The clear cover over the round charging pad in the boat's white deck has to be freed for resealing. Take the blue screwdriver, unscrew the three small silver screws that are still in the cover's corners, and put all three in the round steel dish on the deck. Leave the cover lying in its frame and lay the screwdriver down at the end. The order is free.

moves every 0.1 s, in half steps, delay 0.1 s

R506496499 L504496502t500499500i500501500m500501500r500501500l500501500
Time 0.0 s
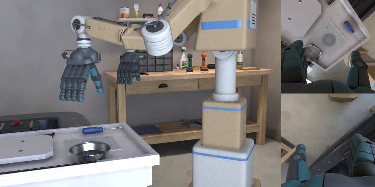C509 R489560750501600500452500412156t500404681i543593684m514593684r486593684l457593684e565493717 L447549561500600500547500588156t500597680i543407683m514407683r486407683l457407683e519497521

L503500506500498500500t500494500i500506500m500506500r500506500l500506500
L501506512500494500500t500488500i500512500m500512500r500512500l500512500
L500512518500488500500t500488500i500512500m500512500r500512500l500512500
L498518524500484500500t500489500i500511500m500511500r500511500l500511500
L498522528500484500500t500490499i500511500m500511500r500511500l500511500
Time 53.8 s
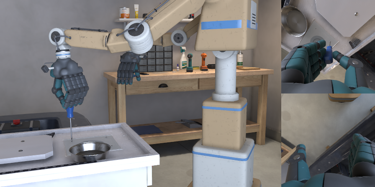C509 R489560750501600500452500412156t500404681i543593684m514593684r486593684l457593684e565493717 L427560568507600498415507552019t500528679i543482683m514482683r486482683l457482683e503496547

L504498500498544500500
L502496500500572500500
L500496500500596500500
L500496502500606502500
L500496504500606502500
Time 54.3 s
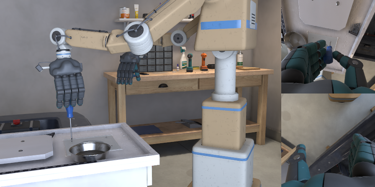C509 R489560750501600500452500412156t500404681i543593684m514593684r486593684l457593684e566493717 L426560568503600493473508596019t500528680i543482683m514482683r486482683l457482683e504498548

L500498504500608500500
L501498506500608500500
L503496506502608500500
L505498506502608500500
L505498506500608502500
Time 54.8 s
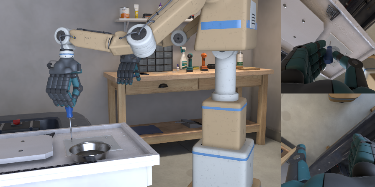C509 R489560750501600500452500412156t500404681i543593684m514593684r486593684l457593684e566493717 L425560569496600494569507572019t500528680i543482683m514482683r486482683l457482683e506500546

L505496506500608502500
L507498505502608500500
L506498503502608500500
L508498503502608502500
L510498501502608502500
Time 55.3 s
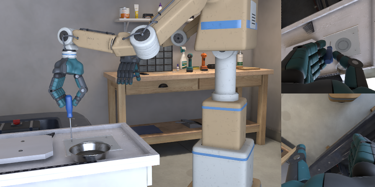C509 R489560750501600500452500412156t500404681i543593684m514593684r486593684l457593684e565493717 L426560571492600501597508476019t500528680i543482683m514482683r486482683l457482683e509501542

L510498501500608502500
L508498501500608500500
L508498499502608500500
L508496499502610500500
L510496497502610500500
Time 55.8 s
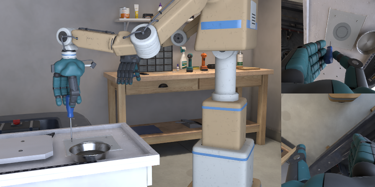C509 R489560750501600500452500412156t500404681i543593684m514593684r486593684l457593684e565493717 L428560571497600507528507404019t500528680i543482683m514482683r486482683l457482683e509500539

L508498497502608500500
L506498495502608502500
L506498495502608502500
L506496495500608500500
L504498496500610500500
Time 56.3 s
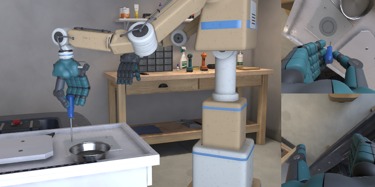C509 R489560750501600500452500412156t500404681i543593684m514593684r486593684l457593684e566493717 L428560569504600506432507427019t500528680i543482683m514482683r486482683l457482683e506498542

L504498496502610500500
L502496496502604500500
L502496498500588500500
L504498498500564500500
L504504500500516500500
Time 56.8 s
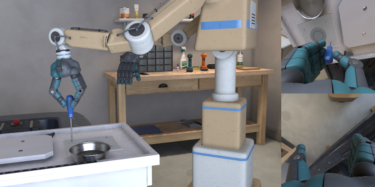C509 R489560750501600500452500412156t500404681i543593684m514593684r486593684l457593684e566493717 L428560568508600501401508507019t500528680i543482683m514482683r486482683l457482683e504497545

L506510501500464500500
L508510503500424500500
L510510501500400498500
L508510501500390498500
L506510503500386498500
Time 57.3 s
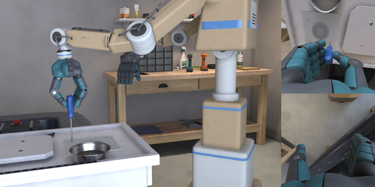C509 R489560750501600500452500412156t500404681i543593684m514593684r486593684l457593684e565493717 L428560569504600506418507443019t500528679i543482683m514482683r486482683l457482683e505497543

L507510505500384498500
L507510505500384496500
L507510505500386498500
L504510504500386498500
L502510504502386498500
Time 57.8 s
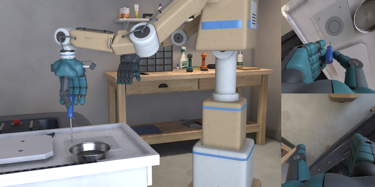C509 R489560750501600500452500412156t500404681i543593684m514593684r486593684l457593684e565493717 L428560571497600507508507401019t500528679i543482683m514482683r486482683l457482683e508500540

L500510504502386498500
L500510502500384498500
L500510500500384500500
L500510500502386500500
L500510498502386500500
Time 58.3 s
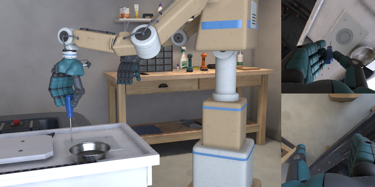C509 R489560750501600500452500412156t500404681i543593684m514593684r486593684l457593684e565493717 L426560571492600502590508457019t500528679i543482683m514482683r486482683l457482683e509501542

L500510496500386500500
L502510496500386500500
L501510494500386500500
L503510494500384500500
L505510493500384500500
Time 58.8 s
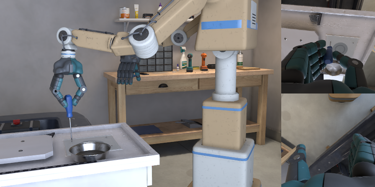C509 R489560750501600500452500412156t500404681i543593684m514593684r486593684l457593684e565493717 L425560570495600494582507557019t500528679i543482683m514482683r486482683l457482683e507500546

L505510492498386500500
L507510491498386500500
L509510493500386500500
L509510493500386500500
L511510493498384500500
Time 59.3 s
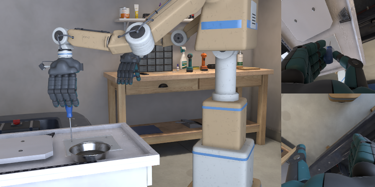C509 R489560750501600500452500412156t500404681i543593684m514593684r486593684l457593684e565493717 L425560568502600493492507599019t500528680i543482683m514482683r486482683l457482683e503498549

L514510495498384500500
L512510497498390500500
L512510495498406500500
L510510495498426500500
L508510497500456500500
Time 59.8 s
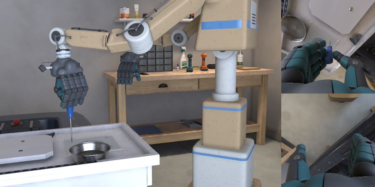C509 R489560750501600500452500412156t500404681i543593684m514593684r486593684l457593684e565493717 L427560568507600497418507557019t500528679i543482683m514482683r486482683l457482683e503496548

Lm500513495r500513495
hold
L508510497498494498500
hold
hold
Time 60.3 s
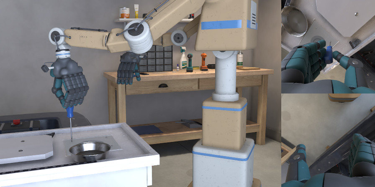C509 R489560750501600500452500412156t500404681i543593684m514593684r486593684l457593684e565493717 L427560568507600497415508552019t500528679i543482683m514482683r486482683l457482683e502496548

L506502499500518500500
L504498500500546500500
L502496500500574500500
L500496500500594500500
L500496502500604502500
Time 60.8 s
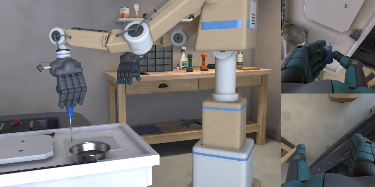C509 R489560750501600500452500412156t500404681i543593684m514593684r486593684l457593684e565493717 L426560568505600494453508588019t500528680i543482683m514482683r486482683l457482683e503497548

L500496504500608502500
L500498504500608500500
L501498506500608500500
L503498506500608502500
L503498506502608502500
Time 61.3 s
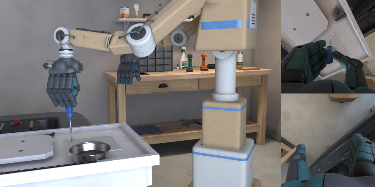C509 R489560750501600500452500412156t500404681i543593684m514593684r486593684l457593684e566493717 L425560569497600493553508584019t500528680i543482683m514483683r486482683l457483683e506500547

L505498506502608500500
L505498506500608500500
L507498505500608502500
L508498503502608502500
L508498501502608500500
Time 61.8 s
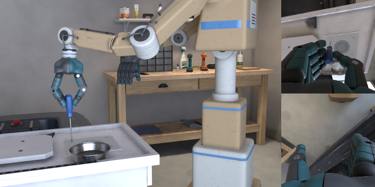C509 R489560750501600500452500412156t500404681i543593684m514593684r486593684l457593684e565493717 L426559571492600499600508497019t500528680i543483683m514483683r486483683l457483683e509501542

L508498501500608500500
L508498501502610502500
L510498501502610502500
L510498499502608500500
L508498497502608500500
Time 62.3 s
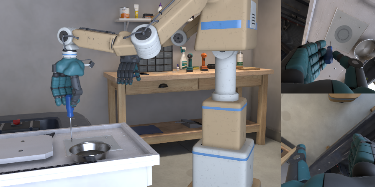C509 R489560750501600500452500412156t500404681i543593684m514593684r486593684l457593684e565493717 L427559571495600506548507412019t500528680i543483683m514483683r486483683l457483683e509500539

L508498497502610500500
L508496497500610502500
L506498497502608502500
L506498495502608500500
L505498493500610500500
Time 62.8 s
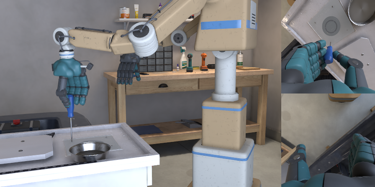C509 R489560750501600500452500412156t500404681i543593684m514593684r486593684l457593684e565493717 L428559569503600507448507415019t500528680i543483683m514483683r486483683l457483683e507498541

L504498496502610500500
L504496496502608500500
L502496498500606500500
L502498498500590500500
L502498498500564500500
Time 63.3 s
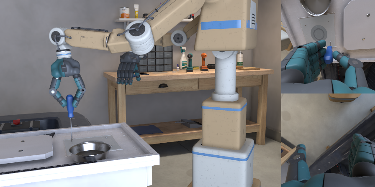C509 R489560750501600500452500412156t500404681i543593684m514593684r486593684l457593684e566493717 L428560568507600502400507497019t500528680i543483683m514483683r486482683l457483683e504497545

L504504500500514500500
L506508501500466500500
L508510503500426498500
L510510503500400498500
L508510503500388498500
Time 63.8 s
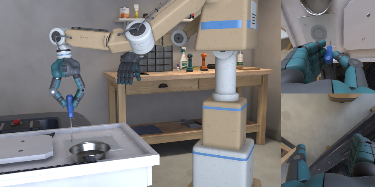C509 R489560750501600500452500412156t500404681i543593684m514593684r486593684l457593684e565493717 L428560569506600504408507461019t500528680i543483683m514483683r486482683l457483683e505497544

L508510503500386498500
L506510503500388498500
L507510505500386498500
L505510506500384498500
L505510506502386498500
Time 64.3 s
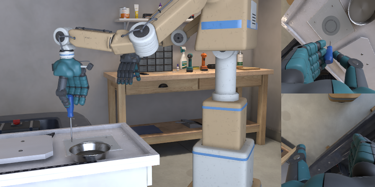C509 R489560750501600500452500412156t500404681i543593684m514593684r486593684l457593684e565493717 L428560570498600507488507401019t500528680i543483683m514483683r486482683l457483683e508499540

L502510504502386498500
L500510502502384498500
L500510502502386498500
L500510502500386500500
L500510500500384500500
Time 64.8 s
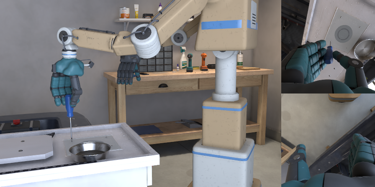C509 R489560750501600500452500412156t500404681i543593684m514593684r486593684l457593684e565493717 L426559571493600503579507439019t500528680i543483683m514483683r486482683l457483683e509501541

L500510498502384500500
L500510498502386500500
L502510496500386500500
L501510494500386500500
L501510494500386500500
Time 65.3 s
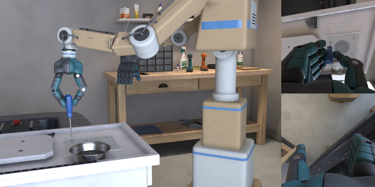C509 R489560750501600500452500412156t500404681i543593684m514593684r486593684l457593684e565493717 L425559570494600496592508538019t500528680i543483683m514483683r486482683l457483683e507501545

L505510492500384500500
L507510491498384500500
L507510491498386500500
L507510493498386500500
L509510493498384500500
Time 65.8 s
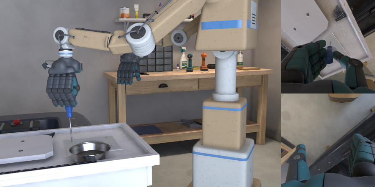C509 R489560750501600500452500412156t500404681i543593684m514593684r486593684l457593684e565493717 L425559569501600492513508599019t500528680i543483683m514483683r486482683l457483683e504498549

L511510493498384500500
L514510495498386500500
L514510495498388500500
L512510495498404500500
L510510497500426500500
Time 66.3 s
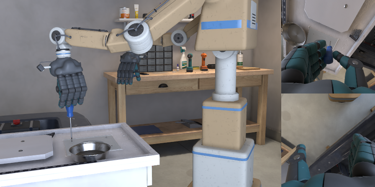C509 R489560750501600500452500412156t500404681i543593684m514593684r486593684l457593684e565493717 L426559568507600496425507565019t500528680i543483683m514483683r486482683l457483683e502496548

L510510497500456500500
hold
hold
hold
L504502500498518498500
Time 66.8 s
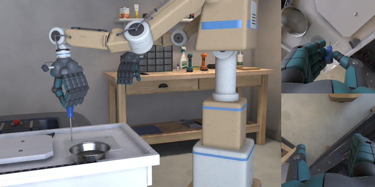C509 R489560750501600500452500412156t500404681i543593684m514593684r486593684l457593684e565493717 L427559568507600498415507552019t500528680i543483683m514483683r486482683l457483683e503496547

L504498500500544498500
L502496500500572500500
L500496500500596502500
L500498504500606502500
L500498504500606500500
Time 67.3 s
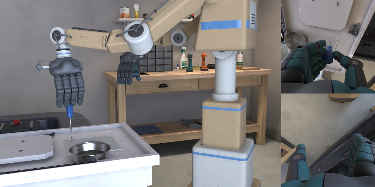C509 R489560750501600500452500412156t500404681i543593684m514593684r486593684l457593684e566493717 L426559568503600493473507596019t500528680i543483683m514483683r486483683l457483683e504498548

L500498504500608500500
L501498506500608502500
L503498506500608502500
L505498506500608500500
L504498504502608500500
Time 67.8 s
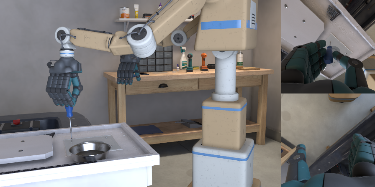C509 R489560750501600500452500412156t500404681i543593684m514593684r486593684l457593684e566493717 L425559570496600493569508572019t500528680i543483683m514483683r486483683l457483683e507500546

L505498506502610500500
L507498505502610502500
L508498503500608502500
L508498501500608502500
L508498501502608500500
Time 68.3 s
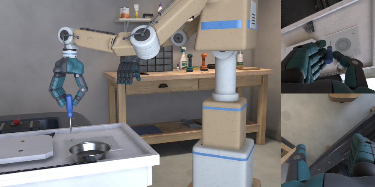C509 R489560750501600500452500412156t500404681i543593684m514593684r486593684l457593684e565493717 L426559571492600500597508476019t500528680i543483683m514483683r486483683l457483683e509501541

L508498501502608500500
L508498501502610500500
L510498499502610502500
L510498497502610502500
L508498497502610500500
